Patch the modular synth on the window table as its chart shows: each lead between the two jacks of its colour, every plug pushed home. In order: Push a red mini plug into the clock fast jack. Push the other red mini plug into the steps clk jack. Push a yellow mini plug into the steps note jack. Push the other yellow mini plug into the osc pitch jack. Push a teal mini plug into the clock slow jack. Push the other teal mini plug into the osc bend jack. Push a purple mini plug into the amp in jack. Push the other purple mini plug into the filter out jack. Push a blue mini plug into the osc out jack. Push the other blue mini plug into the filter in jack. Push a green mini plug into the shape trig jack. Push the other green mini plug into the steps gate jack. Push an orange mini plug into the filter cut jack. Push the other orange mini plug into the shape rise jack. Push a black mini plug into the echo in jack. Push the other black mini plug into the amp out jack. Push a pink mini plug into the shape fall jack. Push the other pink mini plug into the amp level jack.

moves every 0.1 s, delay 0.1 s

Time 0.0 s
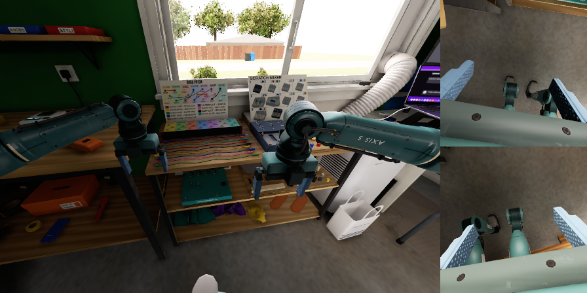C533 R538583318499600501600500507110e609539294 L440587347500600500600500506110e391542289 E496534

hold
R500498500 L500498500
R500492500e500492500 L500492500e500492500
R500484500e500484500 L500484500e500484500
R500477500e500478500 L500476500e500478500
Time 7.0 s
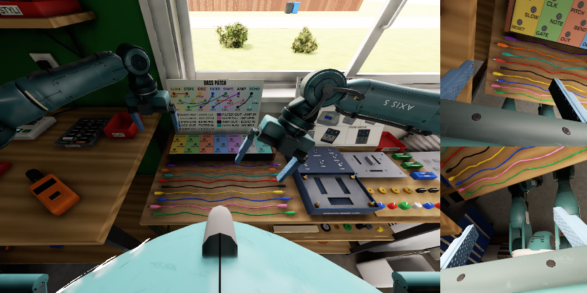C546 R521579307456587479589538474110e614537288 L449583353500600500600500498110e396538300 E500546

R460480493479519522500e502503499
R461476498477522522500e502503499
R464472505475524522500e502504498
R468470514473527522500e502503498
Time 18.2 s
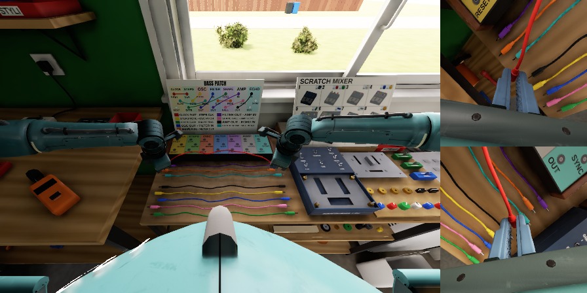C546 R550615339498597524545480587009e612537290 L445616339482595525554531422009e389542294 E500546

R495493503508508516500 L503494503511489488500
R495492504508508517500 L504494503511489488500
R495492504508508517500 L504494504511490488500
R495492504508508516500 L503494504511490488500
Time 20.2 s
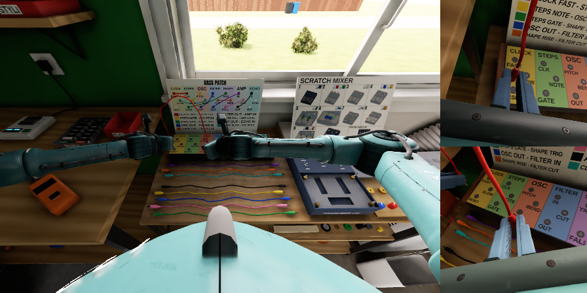C546 R487604356455561566582500557009e585561304 L447611372508561579600500490009e384555286 E500546

L503508530
L502505519
R500500500 L501502509
hold
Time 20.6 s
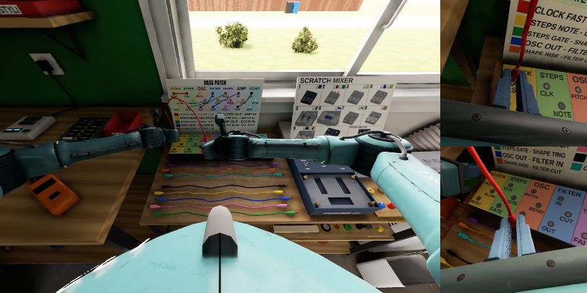C546 R486604356455560566582500557009e584562304 L448614385507560580600500491009e391558292 E500546

L500500500500500499500
hold
L499500500500500500500
hold
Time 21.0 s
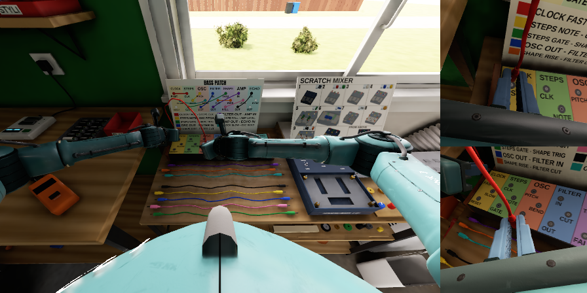C546 R486604356455560566582500557009e584562304 L449614386508560580600499491009e392558293 E500546

L501503500
L502507500
L503510500e504502503
L502509500
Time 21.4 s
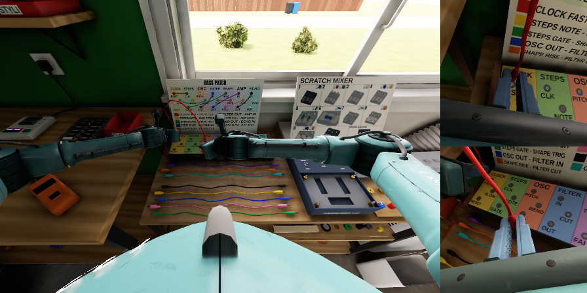C546 R486604356455560566582500557009e584562304 L449616386507560580600500491009e392559293 E500546

L502506501
L500506500
L500505500
L500505500
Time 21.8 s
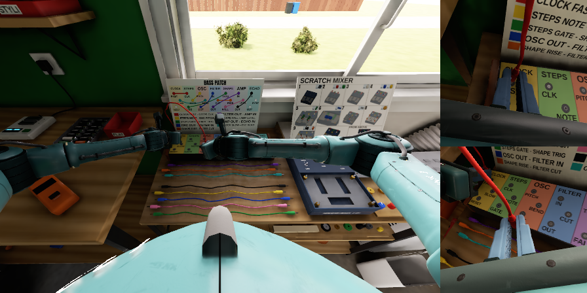C546 R486604356455560566582500557009e584561304 L449619386507560580600500491009e393560294 E500546

L500505500
hold
hold
L499503499
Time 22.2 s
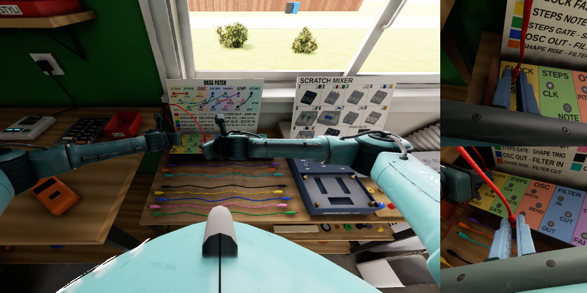C546 R486604356455560566582500557009e584561305 L450620386507559580600500491009e394561294 E500546

L499507499
L499511499
L499513499
L499514498
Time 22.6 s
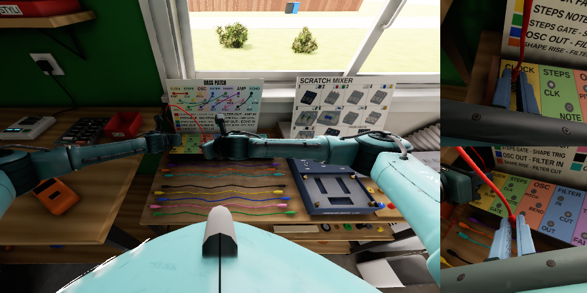C546 R486603356455560566582500557009e584562305 L450621386508559581600500491009e394562294 E500546

L499515498
L499517497
L499513498
L499512498
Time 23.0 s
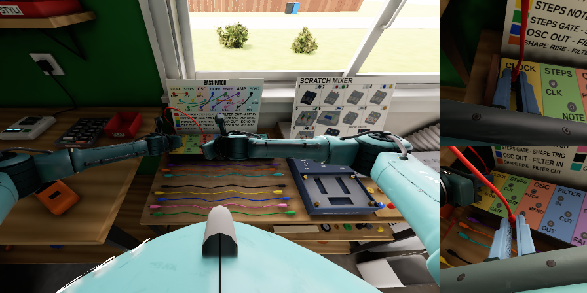C546 R486603356455560566582500557009e584562305 L449622387508557582600500491009e394563293 E500546

L499507499
L499501499
L499500500
hold
